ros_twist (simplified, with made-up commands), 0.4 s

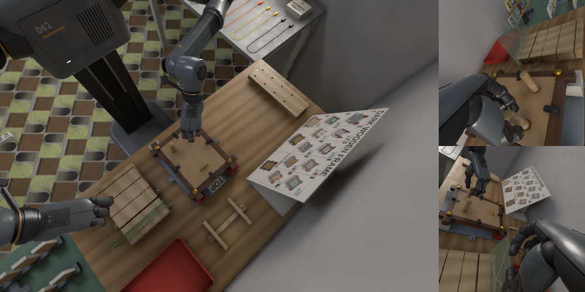R 541 -258 247, 1 1 -100, 49 87 1, 9, tips 17 28 108, 25 64 109, 6 44 75, -13 40 66. L 474 82 118, -2 0 -100, -72 70 2, 22, tips 17 -28 123, 25 -65 125, 6 -66 125, -13 -40 66. Base. Camera 751 -66 805, -22 26 -94, 68 73 4

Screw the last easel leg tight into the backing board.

right_twist: {linear: {x: 0.000, y: 0.000, z: 0.000}, angular: {x: 0.00, y: 0.00, z: 0.00}}
right_gripper: {position: 0.009}
right_thumb: {thumb_x: 0.000, thumb_y: 0.000, thumb_z: 0.000}
right_index: {index_x: 0.000, index_y: 0.000, index_z: 0.000}
right_middle: {middle_x: 0.000, middle_y: 0.000, middle_z: 0.000}
right_ring: {ring_x: 0.000, ring_y: 0.000, ring_z: 0.000}
left_twist: {linear: {x: 0.002, y: -0.006, z: -0.002}, angular: {x: 0.00, y: 0.00, z: 1.94}}
left_gripper: {position: 0.022}
left_thumb: {thumb_x: 0.000, thumb_y: 0.000, thumb_z: 0.000}
left_index: {index_x: 0.000, index_y: 0.000, index_z: 0.000}
left_middle: {middle_x: 0.000, middle_y: 0.000, middle_z: 0.000}
left_ring: {ring_x: 0.000, ring_y: 0.000, ring_z: 0.000}
cmd_vel: {linear: {x: 0.000, y: 0.000}, angular: {z: 0.000}}
